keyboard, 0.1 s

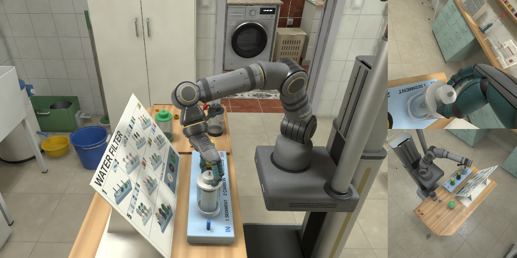R 40 519 574, -1 100 1, 50 1 -87, 38, tips 13 14 105, 20 64 105, 6 65 105. Base. Camera 684, 0 55 84, 100 0 0

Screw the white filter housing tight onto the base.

> e1 x6 thumb 0 -3 0
